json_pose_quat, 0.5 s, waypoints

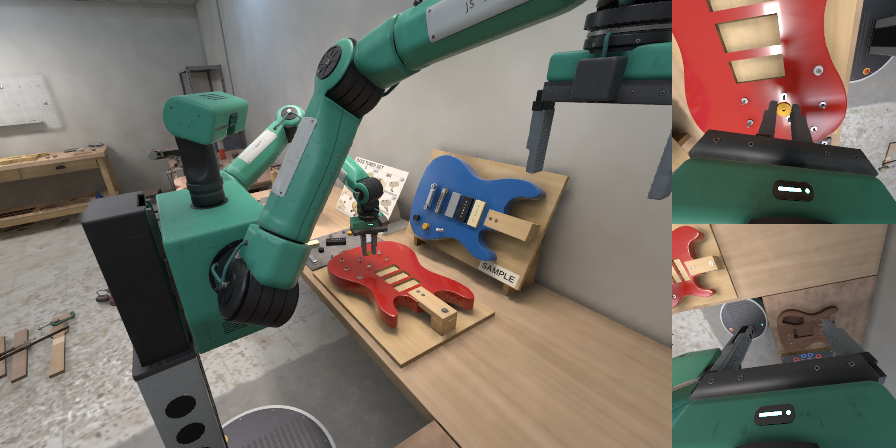R 387 -569 543, 0 0 -100, 0 -100 0, 110. L 504 38 128, 0 0 -100, -95 31 0, 20. Base. Camera -19 -737 655, 42 81 -41, 87 -49 -6
{"right": {"position": [0.387, -0.569, 0.543], "rotation": [0.001, -1.000, 0.000, 0.001], "gripper": 0.110}, "left": {"position": [0.504, 0.038, 0.128], "rotation": [0.001, 0.589, -0.808, -0.002], "gripper": 0.020}, "base": [0.000, 0.000, 0.000]}

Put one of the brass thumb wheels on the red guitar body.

{"right": {"rotation": [0.000, -1.000, 0.000, 0.001]}, "left": {"position": [0.504, 0.038, 0.102], "rotation": [0.002, 0.588, -0.809, -0.002], "gripper": 0.000}}
